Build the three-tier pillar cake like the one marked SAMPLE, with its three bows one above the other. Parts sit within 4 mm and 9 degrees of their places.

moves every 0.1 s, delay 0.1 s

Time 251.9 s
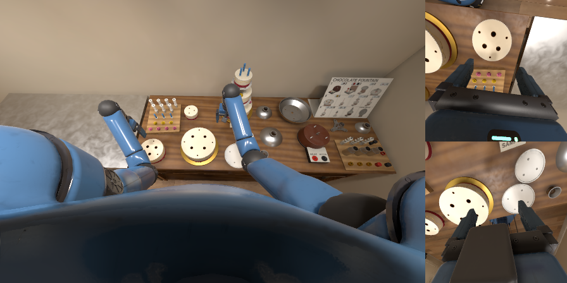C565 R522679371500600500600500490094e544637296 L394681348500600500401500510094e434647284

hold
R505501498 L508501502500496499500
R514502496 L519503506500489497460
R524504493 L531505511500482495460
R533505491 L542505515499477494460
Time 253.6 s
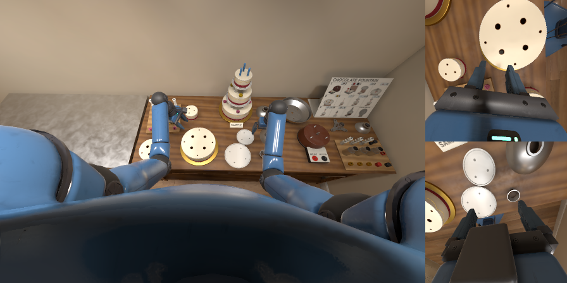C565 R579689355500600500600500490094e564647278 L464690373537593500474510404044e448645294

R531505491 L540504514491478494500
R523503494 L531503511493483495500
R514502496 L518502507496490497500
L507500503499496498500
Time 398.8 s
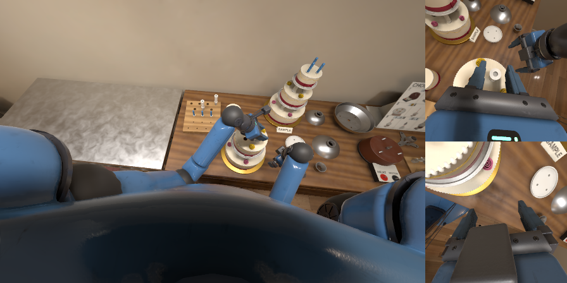C565 R587676313510597523579478557094e552652232 L560640332570571511515500401043e475646281

L484490533500492502500
L479510542500490502500
L476520545500489501500
L476522545501489501500
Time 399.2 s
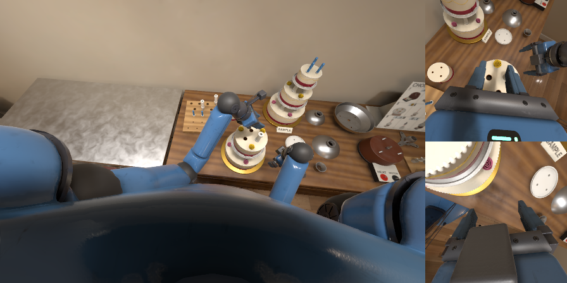C565 R587676313510597523579478557094e552651232 L553639347566572519528500404043e473645287

L477523545501489500500
L477523544501488500500
L477523544501488500500
L477523545502489500500
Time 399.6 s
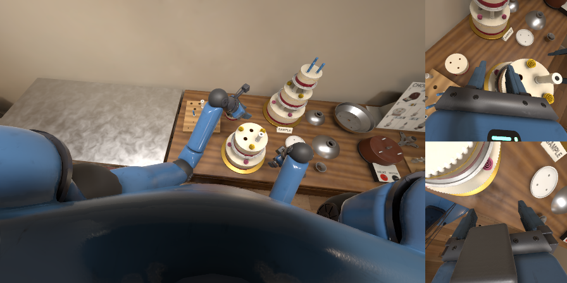C565 R587676313510597523579478557094e552651232 L542649367562572531544501410043e470645289

L477522545502489500500
L477522545502488499500
L477521545502488498500
L477522544502489498500
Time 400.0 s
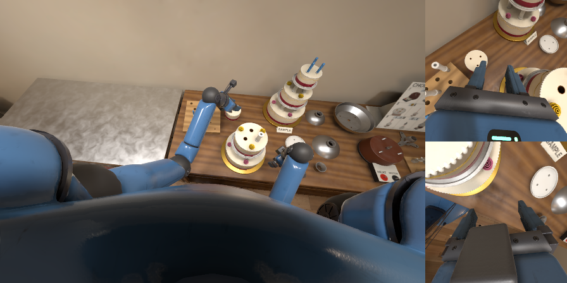C565 R587676313510597523579478557094e552651232 L532659387557571542558502419043e467643294

L477522544502489498500
L477521545502489498500
L477521545503489497500
L477521545503489497500
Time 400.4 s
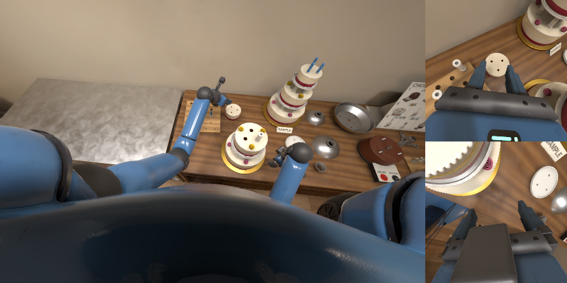C565 R587676313510597523579478557094e552652232 L522668406551568553571502429043e466640302

L477521544503489497500
L479520542503490496500
L483516535503492497500
L487511526502493498500
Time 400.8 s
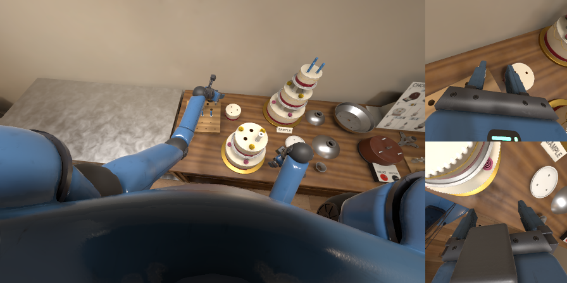C565 R587676313510597523579478557094e552651232 L512678425546563563580500441043e465633312

L493506513
hold
hold
hold
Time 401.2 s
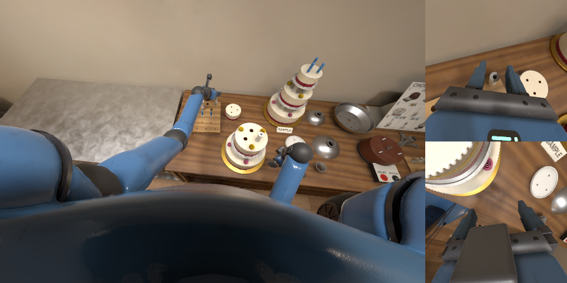C565 R587676313510597523579478557094e552651232 L509680430544562565583500444043e465630315

hold
hold
hold
L501511500
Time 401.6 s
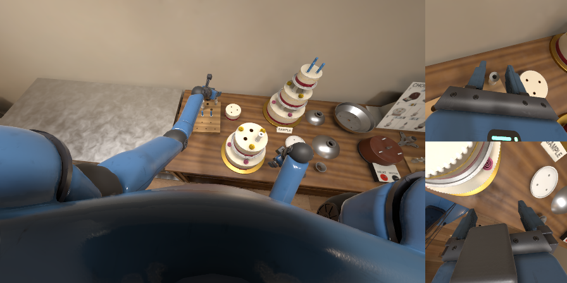C565 R587676313510597523579478557094e552651232 L509680430544562565583500444043e465630315

L501521499
L501522499
L500518500500500500475
L500511500
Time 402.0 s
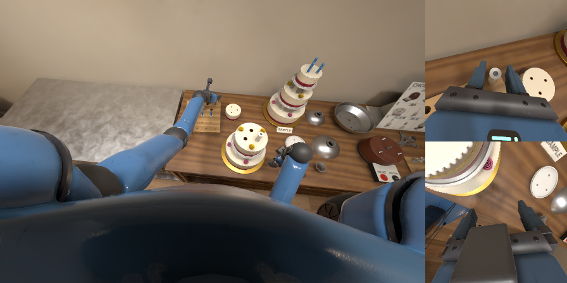C565 R587676313510597523579478557094e552651232 L510688430544562565583500444043e465629317

L500504500
hold
hold
hold
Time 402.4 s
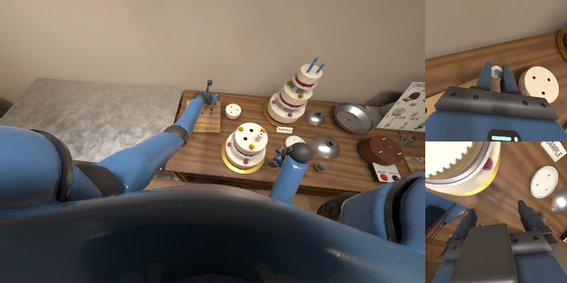C565 R587676313510597523579478557094e552651232 L510690430544562565583500444023e466627318

hold
L500487500500500500495
L500473497
L503466486500502500500
L506465473499504500500
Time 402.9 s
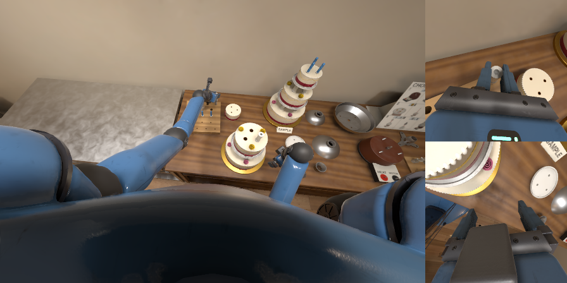C565 R587677313510597523579478557094e552651232 L510683429544562565583500444023e465632312

L508464464499505501500
L510464459499506501500
L510466457499506501500
L510466457499506501500
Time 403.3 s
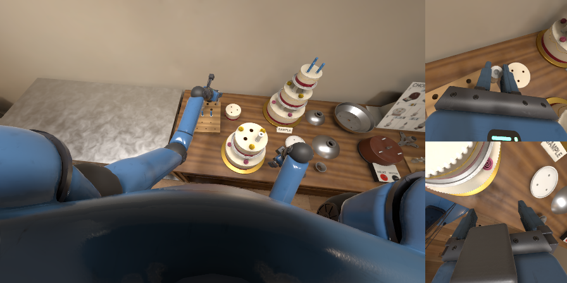C565 R587676313510597523579478557094e552651232 L513669415547563562579500439023e464640302

L511466457499507500500
L510466457499507500500
L511466457499507500500
L511465457499507501500
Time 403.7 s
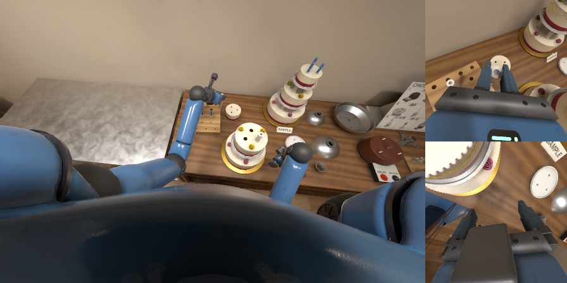C565 R587676313510597523579478557094e552651232 L517652394552564556573500431023e463646290

L511465457499507501500
L511466457499507500500
L512467456499508500500
L514468456499509500500
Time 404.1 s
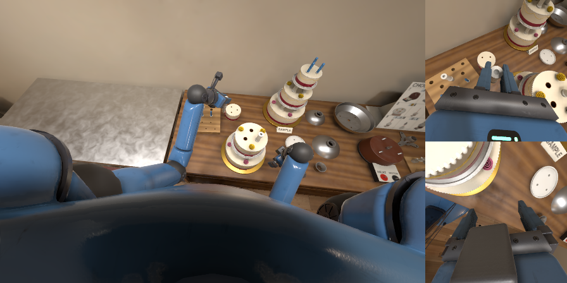C565 R587676313510597523579478557094e552651232 L522637375557565550566500425023e464647286

L518472454499510500500
L522477453500512499500
L528484452500514499500
L532490452500516498500
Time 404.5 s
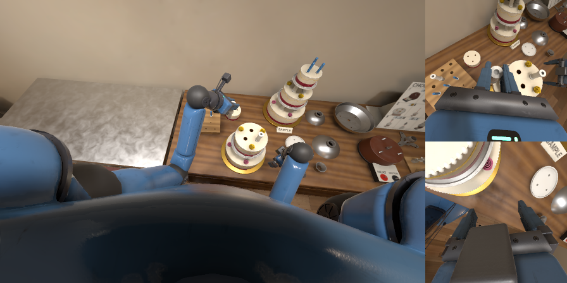C565 R587676313510597523579478557094e552651232 L530626355564565541554500416023e467647284

L535500453501518497500
L534509456501517497500
L525517469501512497500
L514522483501507498500
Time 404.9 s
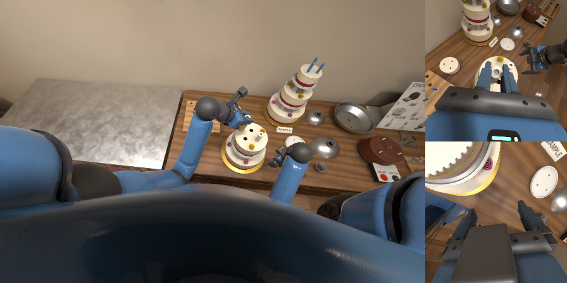C565 R587676313510597523579478557094e552651232 L544627336574562525532500405023e466649277

L505516493
hold
hold
hold
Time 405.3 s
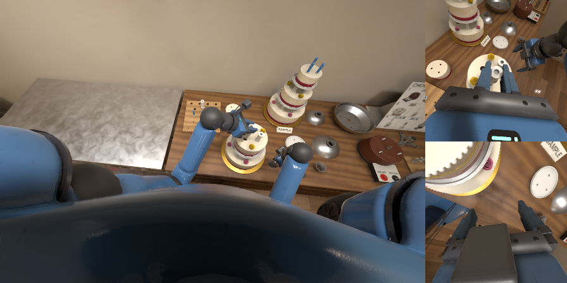C565 R587676313510597523579478557094e552651232 L546632333576561523528500404023e465650274

hold
hold
hold
L500503502499501500500
L500505503
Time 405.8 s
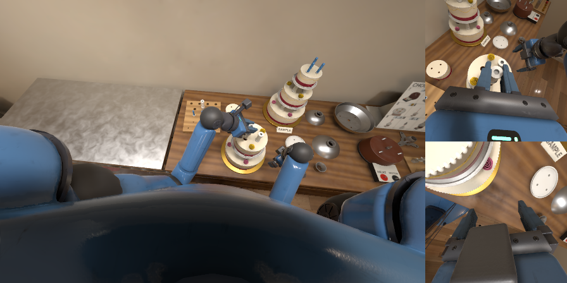C565 R587676313510597523579478557094e552652232 L546633333576561522528500404023e464650274

L500505502
L499504501
L499505500
L500507499
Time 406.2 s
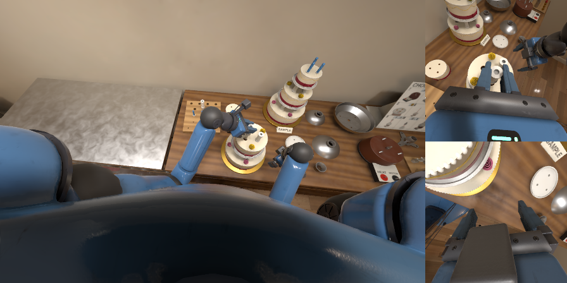C565 R587676313510597523579478557094e552651232 L546635334576561521528499404023e464650273

L500505499
hold
hold
L500508500
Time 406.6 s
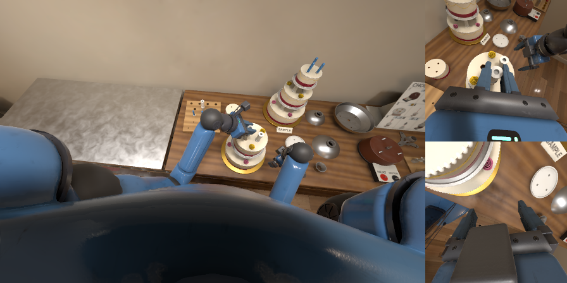C565 R587676313510597523579478557094e552651232 L546637334576562521528499404023e463651272

L499516500
L499519500
L499518500
L500515500
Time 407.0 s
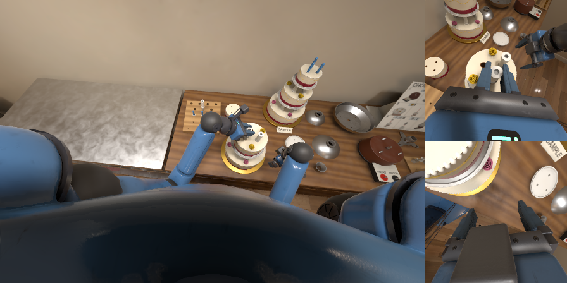C565 R587676313510597523579478557094e552651232 L546642334576562521528499404023e461651269

L500512500500500500521
L500507500
hold
hold
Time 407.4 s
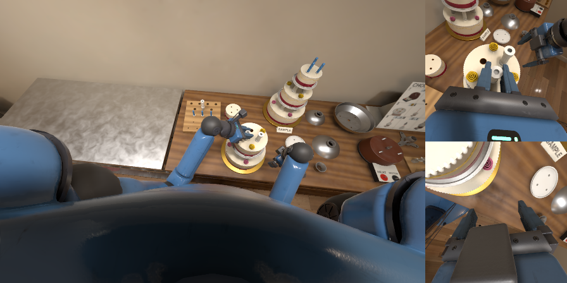C565 R587676313510597523579478557094e552651232 L546648334576561521528499404023e459652267

hold
hold
L500497500
L500486500
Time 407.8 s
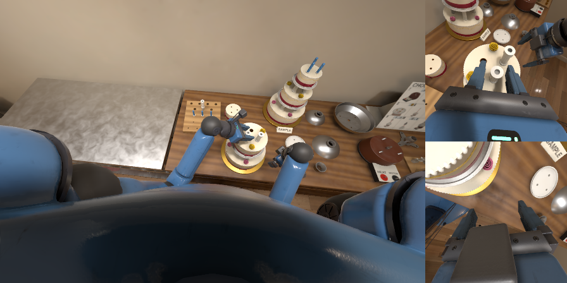C565 R587676313510597523579478557094e552651232 L546647334576562521528499404044e459652267

L499474501
L495468508
L488470518500499501500
L480486530499497502500
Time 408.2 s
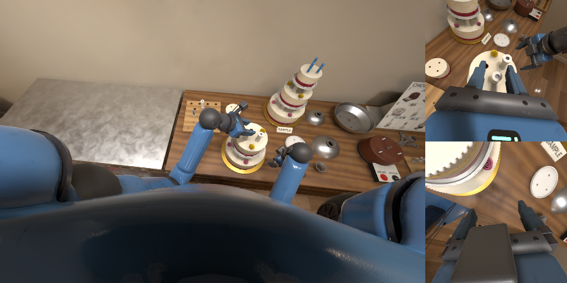C565 R587676314510597523579478557094e552652232 L543635338575562522528500404044e463650275

L474504538499496502500
L471515542499496502500
L470517542499496502500
L471517542499496502500
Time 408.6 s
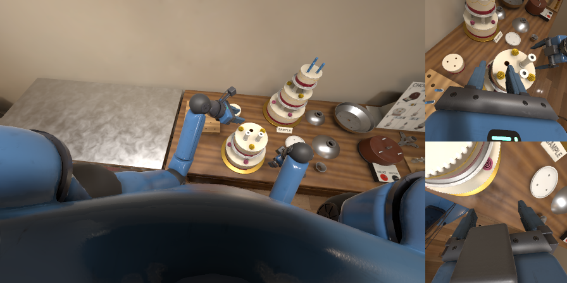C565 R587676313510597523579478557094e552651232 L531639355572565525534499406044e462649282

L472518542500496502500
L472518541500496502500
L471518541500495502500
L471517542500495502500
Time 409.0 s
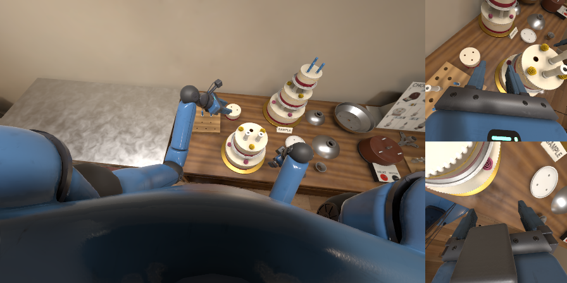C565 R587676313510597523579478557094e552651232 L518647373569567529539499408044e459647289

L471517542499496502500
L471517541499496502500
L471518541500496502500
L472518541500495502500
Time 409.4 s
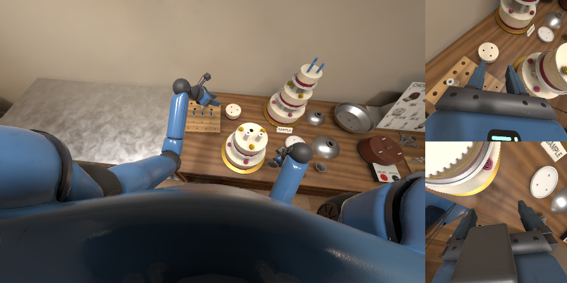C565 R587676313510597523579478557094e552651232 L507654389566568531544498410044e457643296

L472518541500495502500
L472521540500496501500
L474526538500496501500
L477533533500496502500
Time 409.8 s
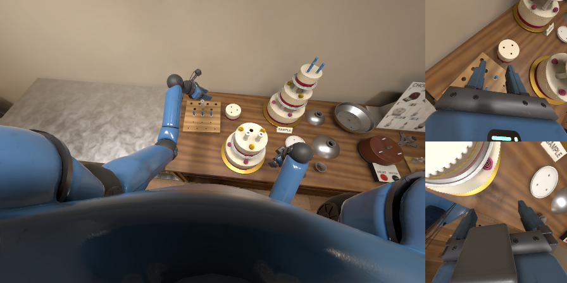C565 R587676313510597523579478557094e552651232 L493665409562570535550499413044e453636310

L482538526500497502500
L489535516
L495528507
L499515501501499500500
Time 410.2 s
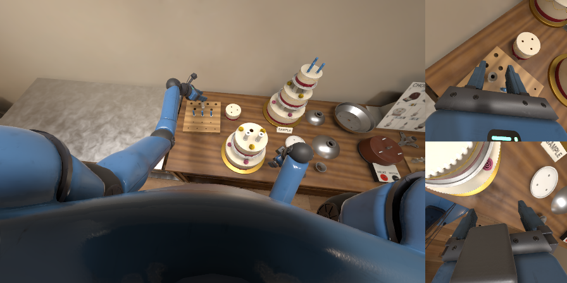C565 R587676313510597523579478557094e552651232 L488680417561571536552499415044e451631316

hold
L501500499
hold
hold
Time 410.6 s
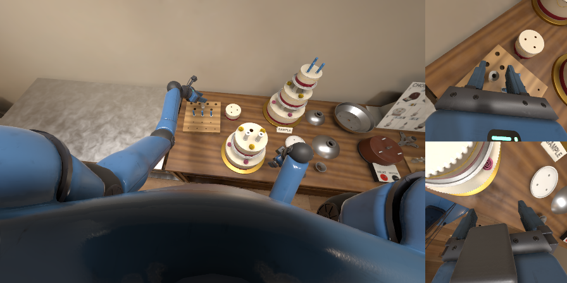C565 R587676313510597523579478557094e552652232 L488681417560570537553500415044e451631316

hold
hold
L499510500500499500500
L498520499
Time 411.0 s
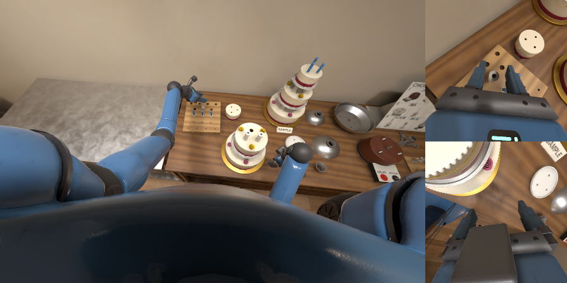C565 R587676313510597523579478557094e552651232 L488681417560570537553500415044e451631316

L498521499
L499517500500500501474
L500510500
L500504500
